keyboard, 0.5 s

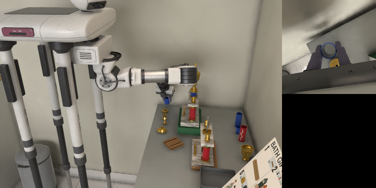R 150 796 1549, 19 90 40, 90 0 -43, 32. Base. Camera 856, -1 44 90, 100 3 0

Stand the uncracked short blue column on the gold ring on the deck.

> a1 r116 s14 x5
